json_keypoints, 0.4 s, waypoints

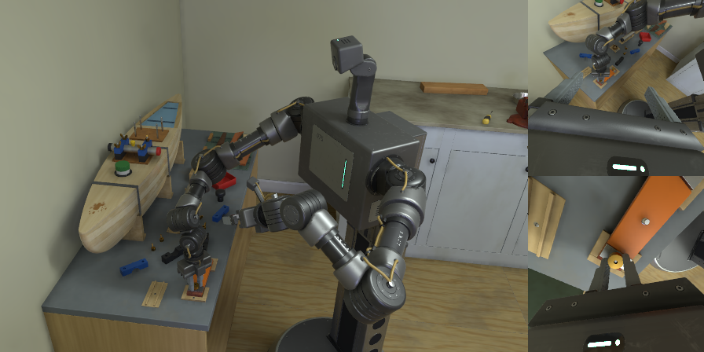R 527 -164 41, 0 0 -100, -98 -22 0, 24. L 457 86 487, 0 -82 -57, -100 1 -3, 110. Base. Camera 938 1053 1273, -41 -75 -52, -89 46 4
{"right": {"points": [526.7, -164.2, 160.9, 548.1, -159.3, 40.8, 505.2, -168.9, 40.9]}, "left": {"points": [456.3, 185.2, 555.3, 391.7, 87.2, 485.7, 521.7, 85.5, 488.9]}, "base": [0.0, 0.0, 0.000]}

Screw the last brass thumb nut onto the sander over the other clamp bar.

{"right": {"points": [527.2, -166.1, 160.8, 540.7, -176.1, 40.8, 513.6, -155.6, 40.9]}, "left": {"points": [456.0, 184.2, 556.0, 391.5, 86.2, 486.3, 521.4, 84.5, 489.6]}}
